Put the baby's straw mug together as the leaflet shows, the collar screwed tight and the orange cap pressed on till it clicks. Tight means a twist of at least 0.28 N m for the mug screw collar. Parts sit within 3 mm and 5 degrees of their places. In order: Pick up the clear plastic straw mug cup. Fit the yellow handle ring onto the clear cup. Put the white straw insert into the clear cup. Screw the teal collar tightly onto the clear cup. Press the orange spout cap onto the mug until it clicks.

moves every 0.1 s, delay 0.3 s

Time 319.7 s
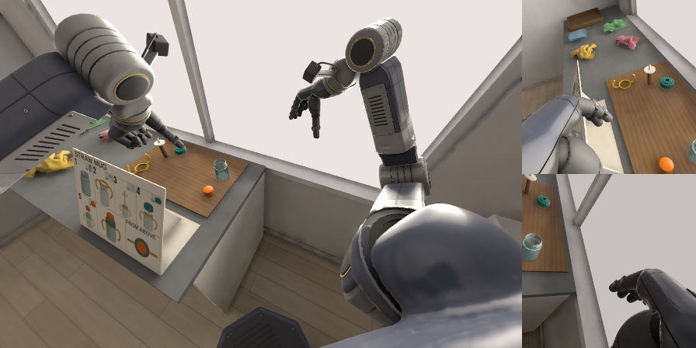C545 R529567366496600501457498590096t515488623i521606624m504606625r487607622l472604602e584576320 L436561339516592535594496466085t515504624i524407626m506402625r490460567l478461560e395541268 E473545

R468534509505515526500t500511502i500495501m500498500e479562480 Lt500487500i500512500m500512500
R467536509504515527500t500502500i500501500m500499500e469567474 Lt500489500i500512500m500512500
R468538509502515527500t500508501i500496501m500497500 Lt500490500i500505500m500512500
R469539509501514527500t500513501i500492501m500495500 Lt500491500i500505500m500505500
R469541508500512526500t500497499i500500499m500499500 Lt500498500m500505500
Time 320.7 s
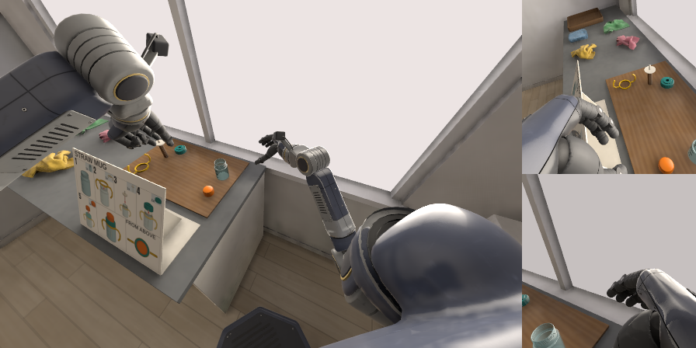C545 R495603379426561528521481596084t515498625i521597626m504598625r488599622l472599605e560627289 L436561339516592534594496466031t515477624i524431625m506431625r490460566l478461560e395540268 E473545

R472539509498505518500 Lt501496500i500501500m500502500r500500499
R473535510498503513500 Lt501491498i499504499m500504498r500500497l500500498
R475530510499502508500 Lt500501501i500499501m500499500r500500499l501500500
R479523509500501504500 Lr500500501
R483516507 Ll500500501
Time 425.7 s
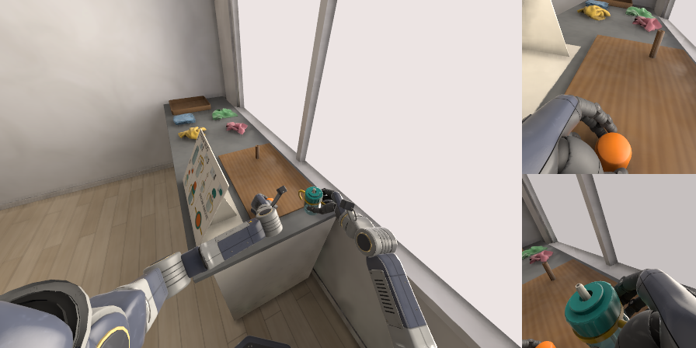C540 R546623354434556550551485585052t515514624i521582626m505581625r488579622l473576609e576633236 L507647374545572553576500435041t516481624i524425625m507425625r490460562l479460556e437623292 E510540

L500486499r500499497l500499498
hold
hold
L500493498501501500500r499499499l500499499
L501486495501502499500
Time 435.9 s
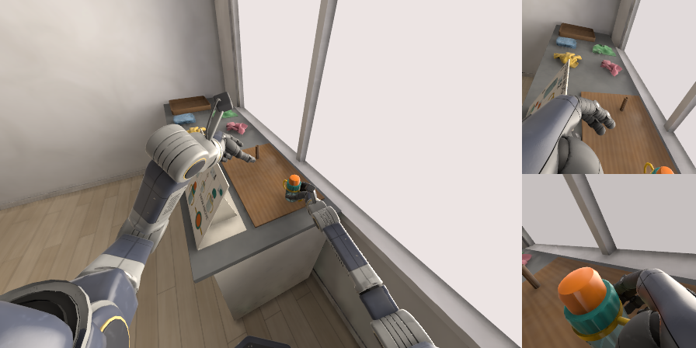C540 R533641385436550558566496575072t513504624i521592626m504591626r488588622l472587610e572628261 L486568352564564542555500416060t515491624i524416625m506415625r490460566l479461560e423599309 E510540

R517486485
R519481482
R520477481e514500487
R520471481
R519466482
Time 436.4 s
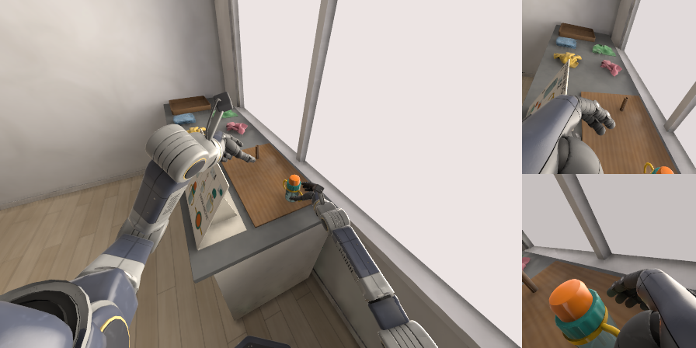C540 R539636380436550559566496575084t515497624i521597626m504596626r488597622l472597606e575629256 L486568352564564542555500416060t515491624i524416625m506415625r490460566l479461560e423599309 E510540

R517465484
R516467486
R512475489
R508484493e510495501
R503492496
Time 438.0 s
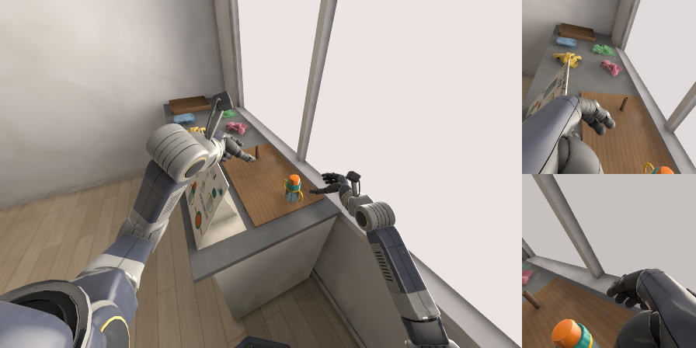C540 R553613368436550558566496575084t515497624i521597626m504596626r488597622l472597606e584627250 L486567352564564542555500416060t515491624i524416625m506415625r490460566l479461560e423599310 E510540

done
